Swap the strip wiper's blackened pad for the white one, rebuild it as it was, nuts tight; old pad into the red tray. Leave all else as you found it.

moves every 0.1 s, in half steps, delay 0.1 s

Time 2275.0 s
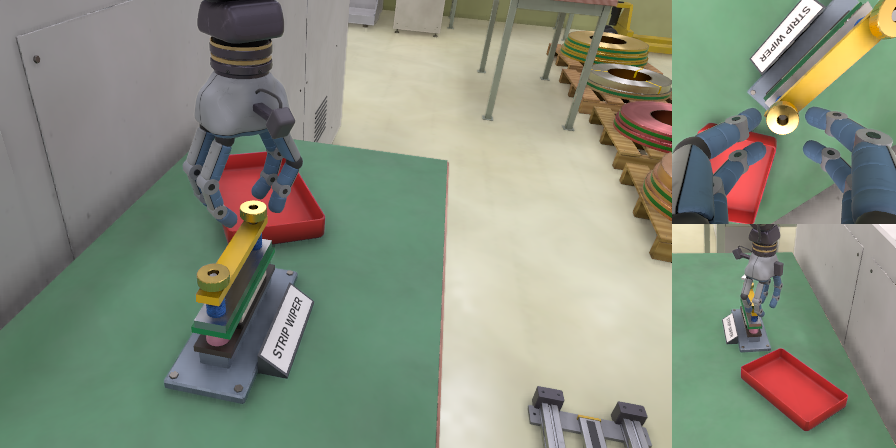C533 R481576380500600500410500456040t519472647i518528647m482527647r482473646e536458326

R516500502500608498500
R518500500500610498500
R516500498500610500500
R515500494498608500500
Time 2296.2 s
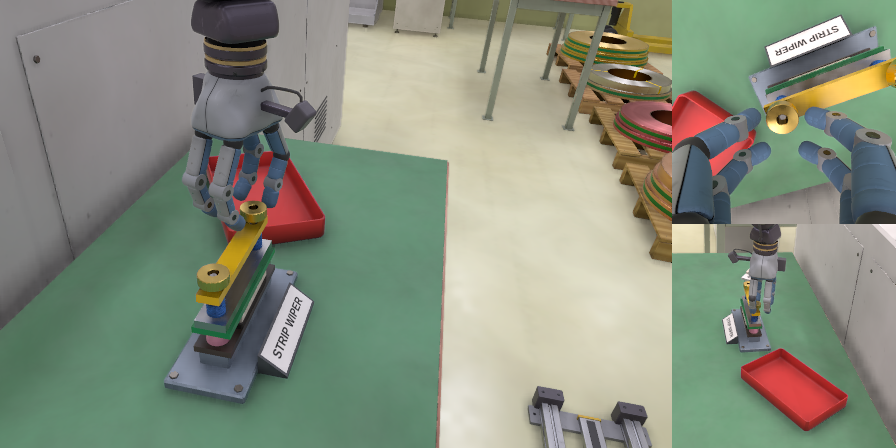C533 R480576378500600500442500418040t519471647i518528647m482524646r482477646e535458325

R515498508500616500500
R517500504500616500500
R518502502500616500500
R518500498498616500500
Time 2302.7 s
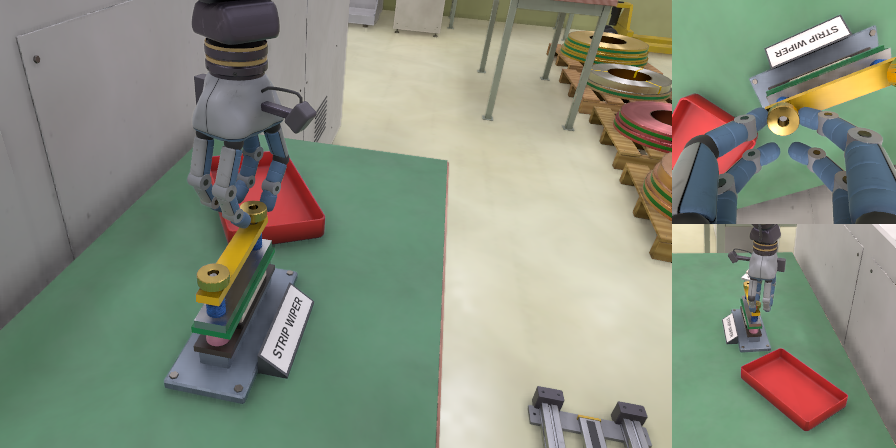C533 R479576377500600500467500405025t519480647i518520646m482512644r482488644e535458324

R502500480500380500500m500501501r500499501
R502500482502392500500t500508497i500492497m500500501r500501500
R505500487500416500500t499509497i500492498m500498500
R503500492500446500500t499510497i500490497m500497499r500503499
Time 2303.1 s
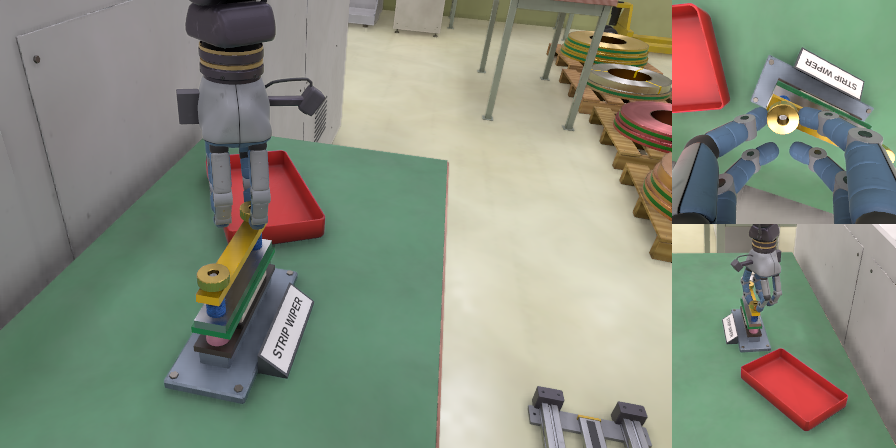C533 R479576374500600500536500407025t519479647i518521646m482513645r482487645e536457323

R504500496500474500500t499508498i500492498m500499499r500501500
hold
R500500498i500492498
Rt500508497
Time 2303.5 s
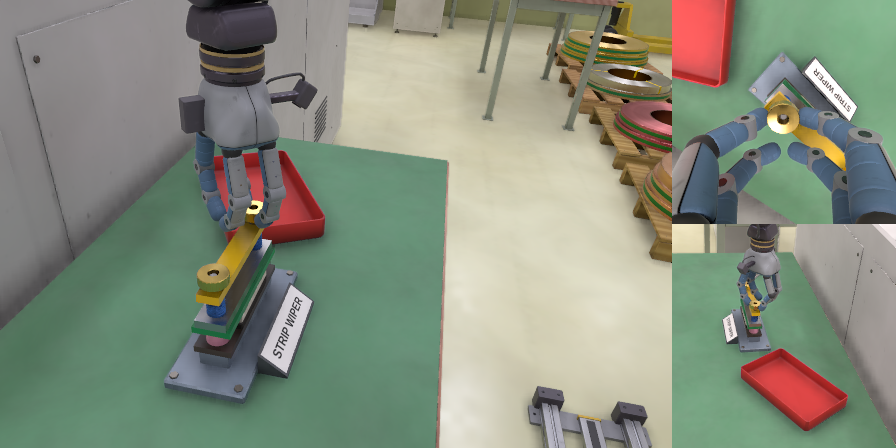C533 R480576373500600500558500419025t519480647i518520646m482511644r482488644e536457322

R500500500500504500500t500504499i500496499
R498500500500510500500t500501500i500501500
R498500502500522500500t500499500r500499500
R496500504498536500500i500501500m500501500
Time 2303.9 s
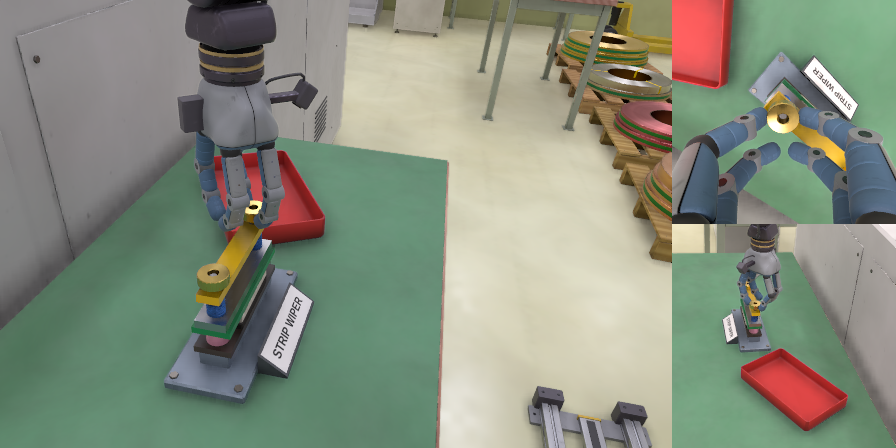C533 R479576373500600500553500415027t519478648i518521647m482511644r482488644e536457322

R497500508498558500500t500499500i500501500m500502500r500498500
R497500512500582500500t500499500i500501500r500498500
R500500514500600500500t500495500i500505500m500506501r500494501
R500500516500606500500t500492499i500508500m500512502r500488501
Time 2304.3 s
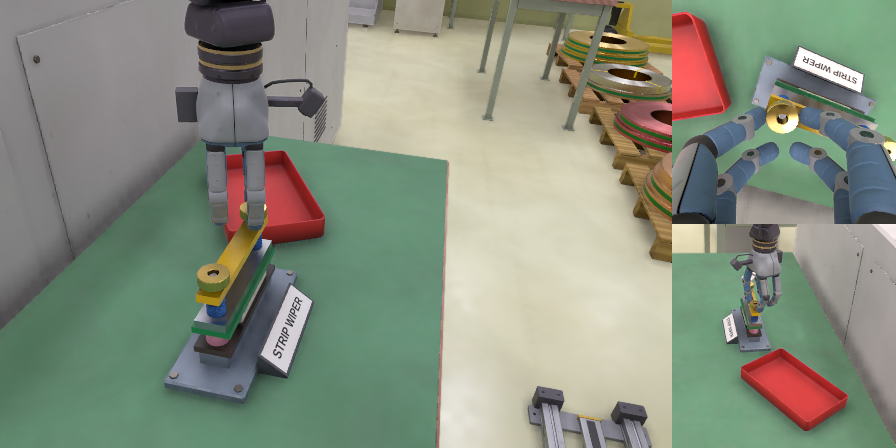C533 R479576376500600500503500400031t519476648i518523647m482514644r482486645e535458324

R504500516498608500500t500495499i500506500m500513502r500488502
R506500515498608500500i500503500m500510502r500490501
R510500515498608500500t500501500m500506501
R512502513500606500500i500499500
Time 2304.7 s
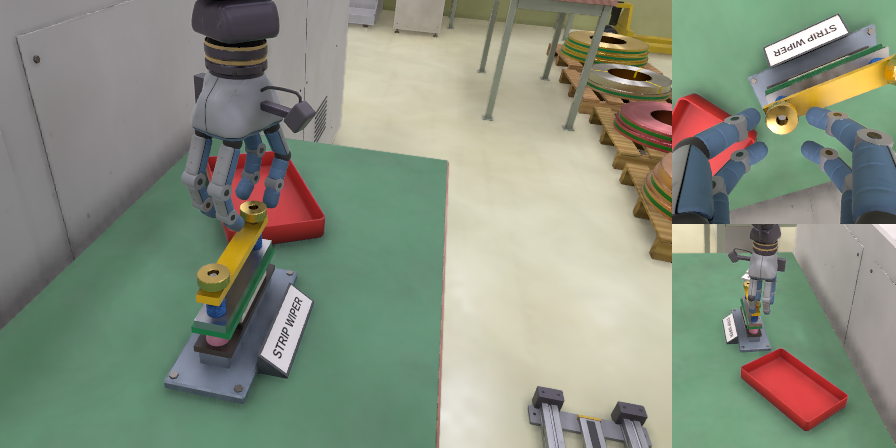C533 R480576379500600500433500425042t519471647i518529647m482526646r482474646e536458325

R513500509500606498500m500502500
R515500506500608498500
R517500504498608500500
R516500500498608500500
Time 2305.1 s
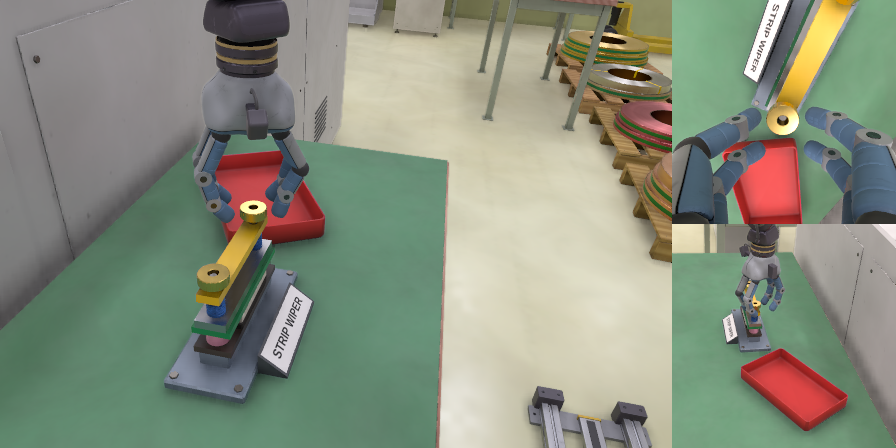C533 R483576380500600500400500491040t519472647i518528647m482528646r482473646e537458326

R516500498500606500500
R515500494500606500500
R515500492500608500500
R511500489498608500500
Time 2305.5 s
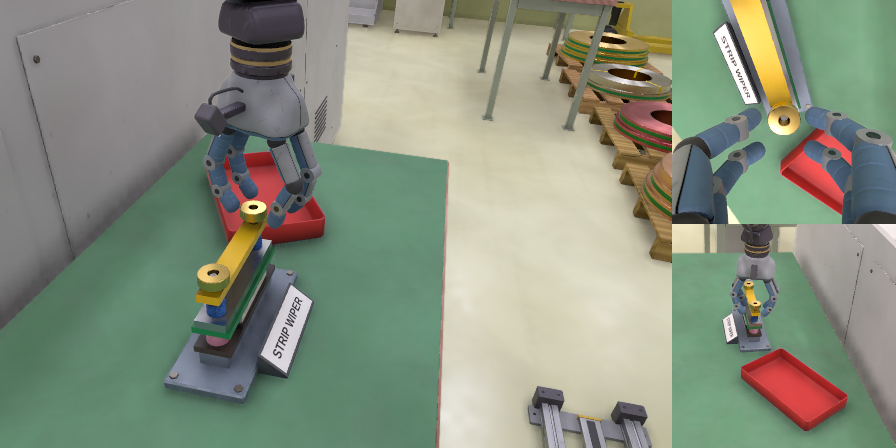C533 R486576379500600500421500561040t519472647i518528647m482528646r482473646e539457325

R507500491498584500500
R505500495500544500500
hold
R500500500500502500500
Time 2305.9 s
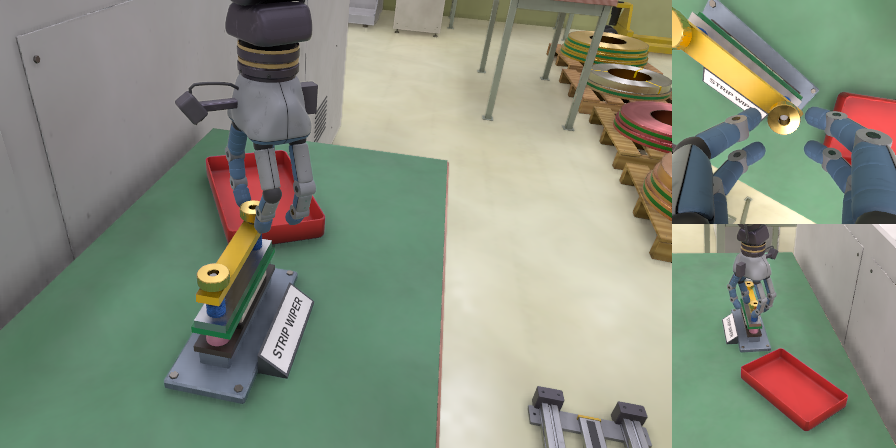C533 R487576378500600500450499587040t519472647i518528647m482528646r482473646e540456324

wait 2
Rt499504500i500496500m500497500r500503501
Rt499506500i500495500m500493500r500506501
Ri500495500m500495500r500504500
Rt500506500i500495500m500495500r500506500
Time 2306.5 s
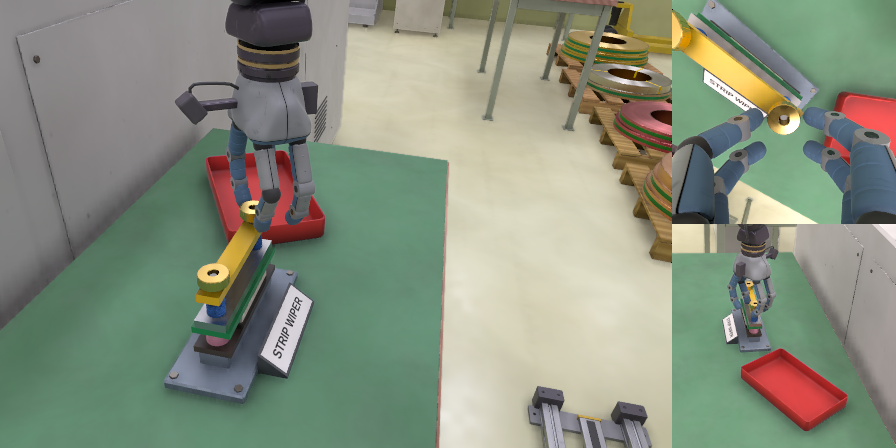C533 R487576378500600500450500587032t518476647i518524647m482524646r482476647e540456324

Rt500505500i500495500m500495500r500505500
Rt500502499i500498499m500498499r500503499
Rt500505498i500492498m500493498r500507498
Rt500510496i500486495m500488496r500512495
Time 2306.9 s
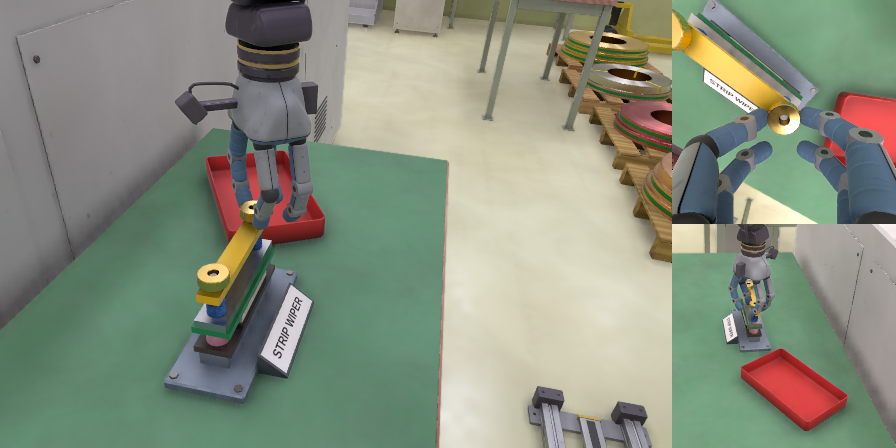C533 R487576378500600500450500587027t518479647i518522647m482520646r482480647e540456324

Rt500512496i500483494m500486495r500514495
hold
R500500500500494500500t500513496i500483494m500493498r500507498
R498500502500486500500
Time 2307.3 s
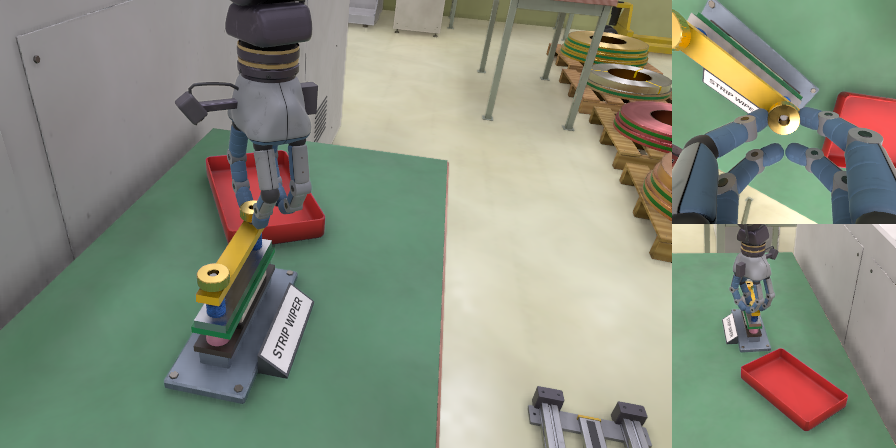C533 R487576378500600500450500587024t518480646i518520646m482507642r482493642e540456324

R496500504500468500500t500512496m500498499r500502499
R495500507500450500500t500511497i500485495m500499500r500501500
R491500507500428500500t500509497i500487496m500501501r500499501
R489500507502408500500t500508497i500489496m500503501r500497501
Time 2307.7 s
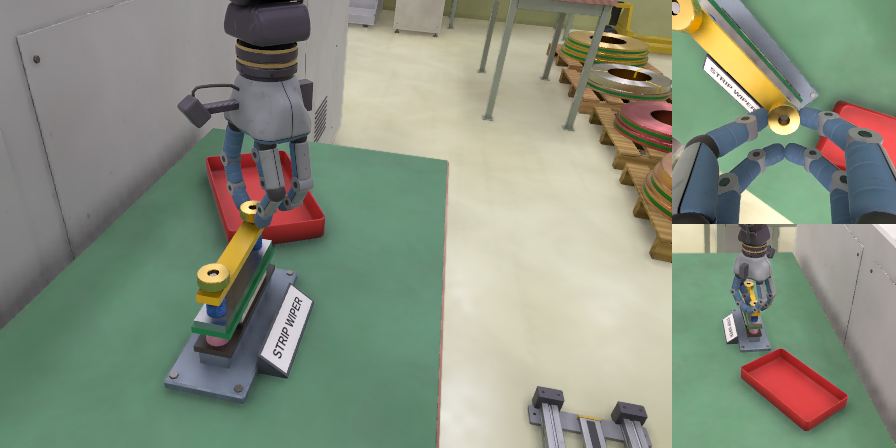C533 R486576379500600500429500571024t519480647i518520646m482507642r482493642e539457325

R487500508502394500500t499507497i500490497m500504501r500496501
R485498508502390500500t499505498i500493498m500505501r500495501
R484500504500388500500
R484500500500388502500t499508497i500490497m500500501r500500501
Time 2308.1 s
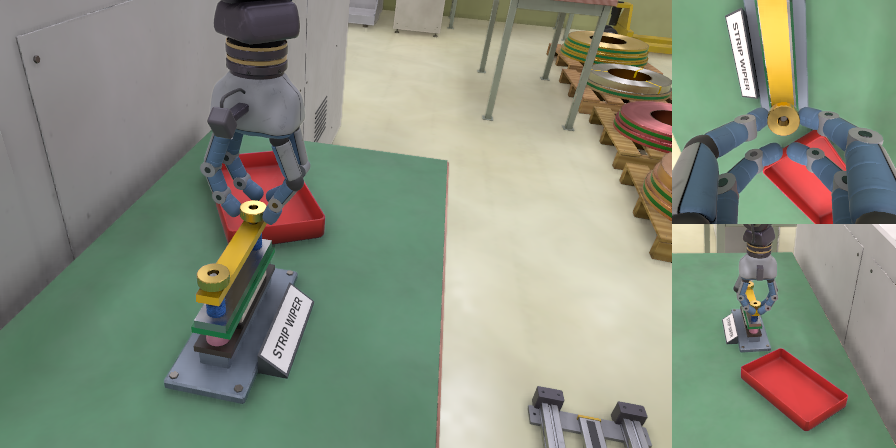C533 R484576380500600500401500516025t519480647i518521646m482511643r482490643e537458326

R484500498500390502500t499512496i501485495m500494498r500506498
R485500492502390500500i501485495
R485498490502390500500t500512496i501484494m500493497r500507497
R486498487502390500500i501485495m500497499r500503499
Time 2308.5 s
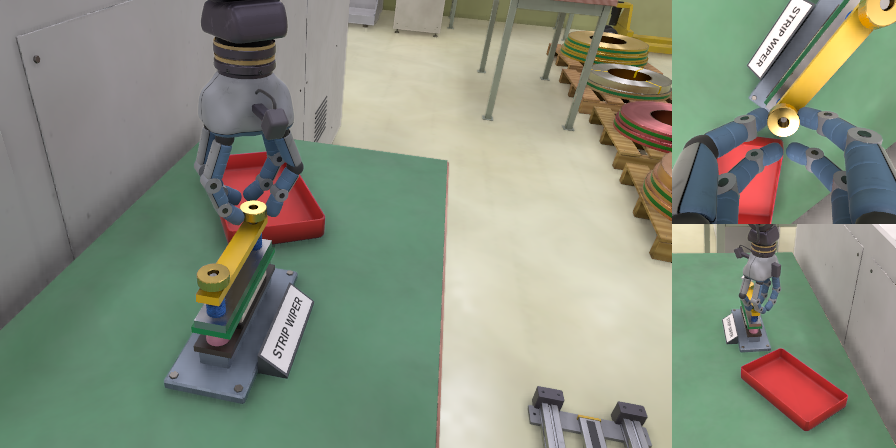C533 R481576379500600500418500442024t519480646i518520646m482508643r482492643e536458326

R490500485500390502500t499511497i501486496m500499500r500501500
R490500485500388502500t499510497i501488497m500501501r500499501
R496500482500388500500t499509497i501489497m500502501r500498501
R502500482502388500500t499508497i501491497m500503501r500497501
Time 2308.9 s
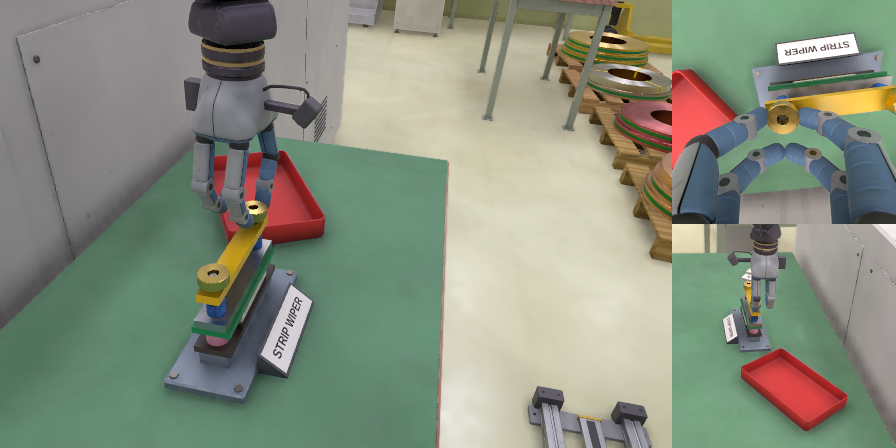C533 R479576376500600500491500400024t519479647i518520647m482508643r482493643e535458324

R500500484502400502500t499507498i502494498m500505502r500495502
R505500487500420502500t499506499i502495499m500506502r500494502
R503500492500446500500t499506498i502494498m500504501r500496501
R504500496500474500500t499507498i502492498m500501500r500499500
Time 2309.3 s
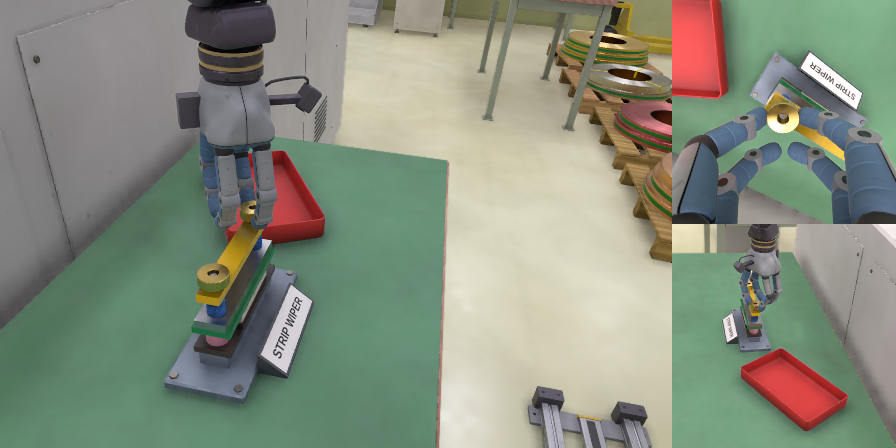C533 R479576373500600500552500415025t519479647i518520647m482513645r482488645e536457322

R500500498i502493498
Rt499508497i502492497m500498499r500502499
Rt500509497i502491497m500497499r500503499
R500500500500504500500t500505499i501495499m500499500r500501500
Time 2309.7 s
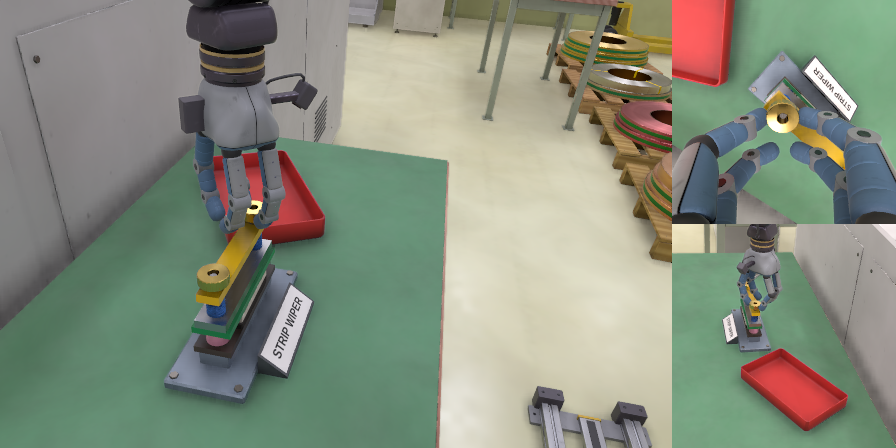C533 R480576373500600500558500418025t518479647i518520647m482513644r482488644e536457322

R500500502500508500500t500499500i500500501m500501500r500499500
R498500502500520500500i500501500m500503501r500497501
R496500504500534500500t500499500
R497500508500560500500t500499500i500501500m500503501r500497501
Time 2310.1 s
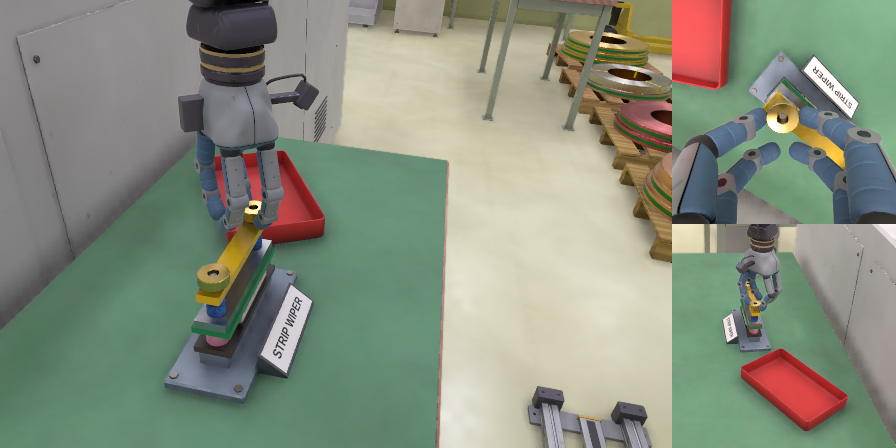C533 R479576373500600500550500413027t518478647i518521647m482513644r482487644e536457322

R498500514498588500500t500499500i500501500
R498500516498608500500t500495499i500505499m500506500r500494500
R500500518498614498500t500493500i500507500m500511501r500488501
R504500516498616498500t500496500i500506500m500511501
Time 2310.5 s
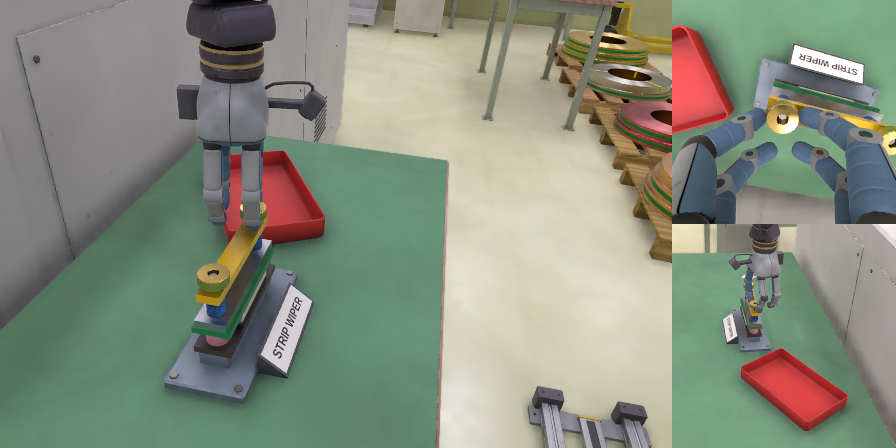C533 R479576376500600500489500401033t518474647i518524647m482517645r482483645e535458324

R510502515500616500500t500499500i500503500r500491501
R512500515500616500500m500505501
R514500513500616500500
R515500508498616500500
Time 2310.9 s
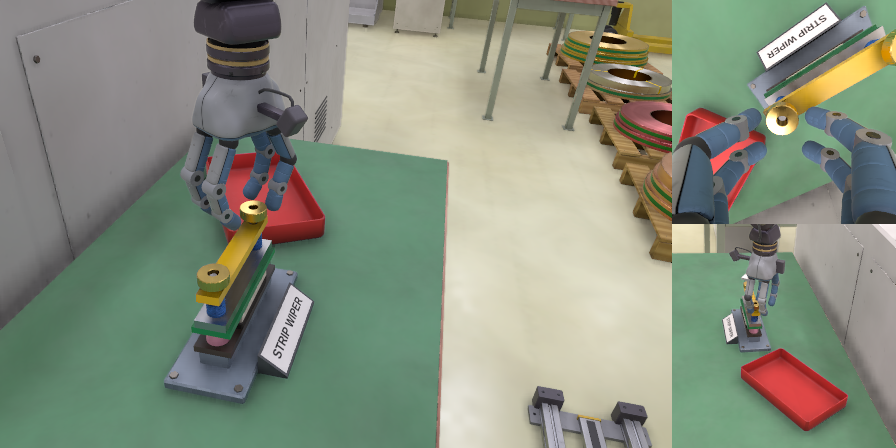C533 R481576379500600500420500439040t518472647i518528647m482527646r482473646e536458326

R517500504498616500500
R518500502498616500500
R518500498500616498500
R517500494500616498500
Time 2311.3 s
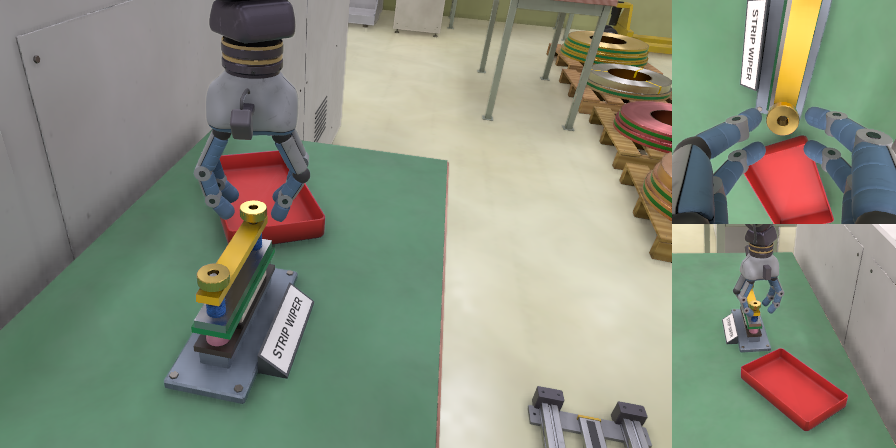C533 R484576380500600500400500506040t518472647i518528647m482528647r482473646e537458326

R515500492498616500500
R513500488498616500500
R509500487500616500500
R506502483500616500500
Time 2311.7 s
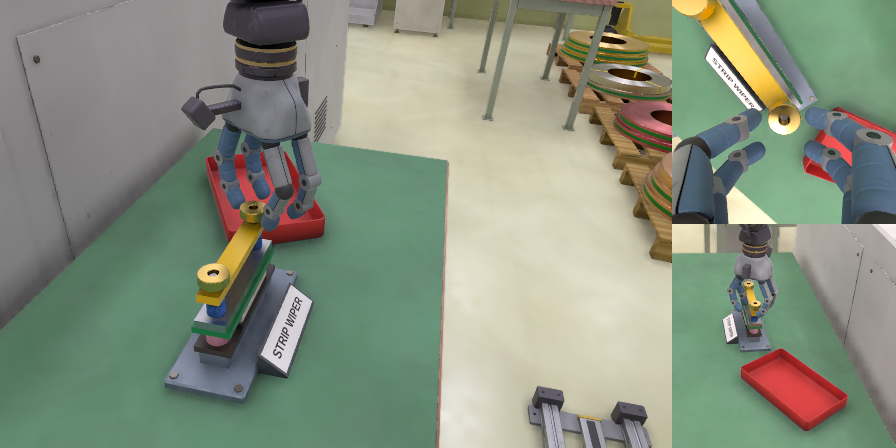C533 R487576378500600500444500583040t518472647i518528647m482528647r482473646e540456324

R504500483500616500500
R500500482498616500500
R498500482498616500500
R494500485498616500500
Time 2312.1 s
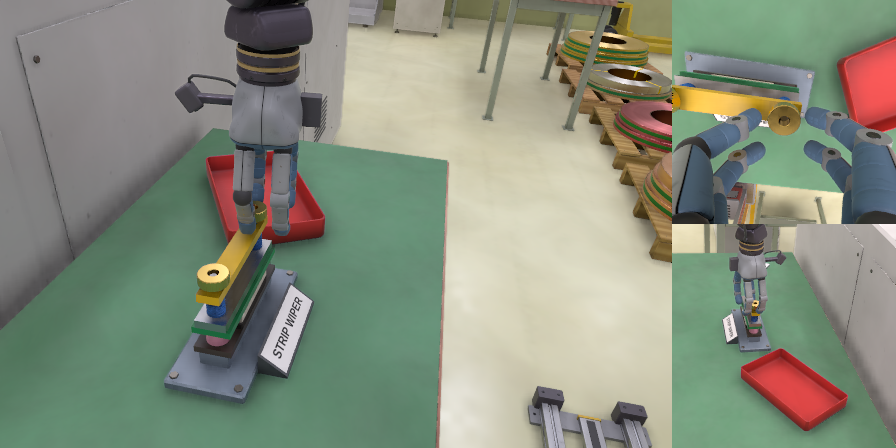C533 R487576375500600500522500598040t518472647i518528647m482528647r482473646e540455322

R490500487500616500500
R486500487500616498500
R485500490498616500500
R483500494498616500500
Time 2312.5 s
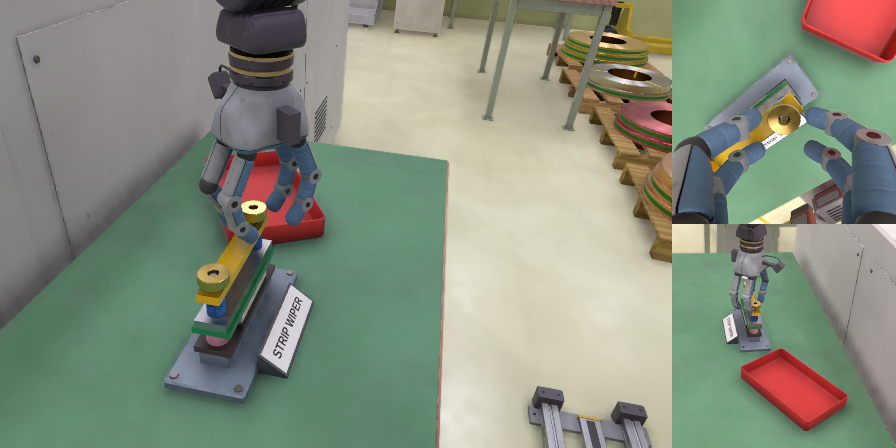C533 R485576372500600500586500552040t518472647i518528647m482528647r482473646e539455321

R483500496498616500500
R482500500500616498500
R484500504500616500500
R486500504500592500500
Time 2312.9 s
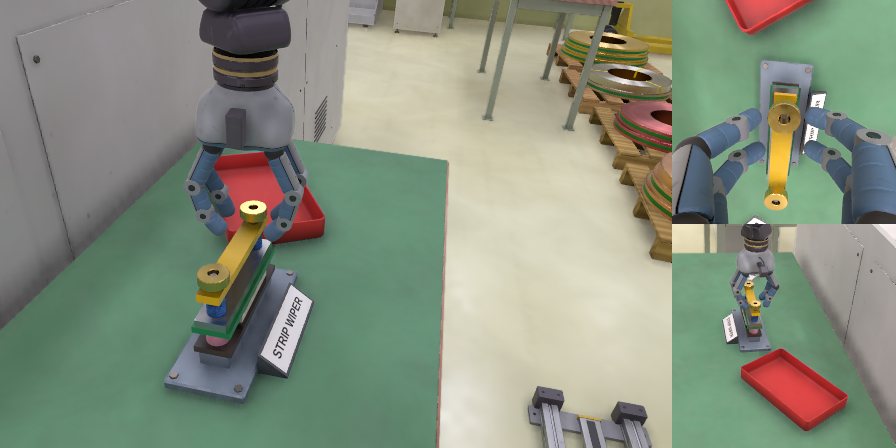C533 R482576372500600500596500473040t518472647i518528647m482528647r482473646e537456321

R494500503498548500500
hold
hold
hold
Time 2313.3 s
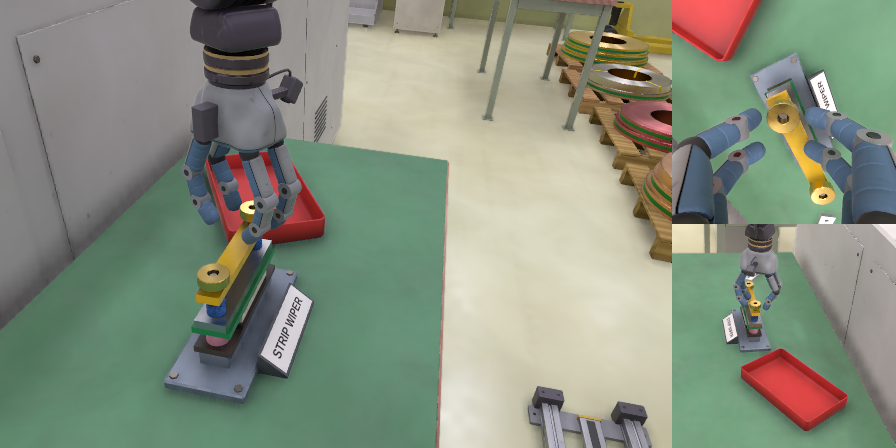C533 R481576372500600500583500445040t518472647i518528647m482528647r482473646e537456322

Rt500504500i500497500m500496500r500503501
Rt500506500i500495500m500495500r500506501
Rm500495500r500504500
Rt500506500i500495500m500495500r500506500
Rt500505500i500495500m500495500r500505500
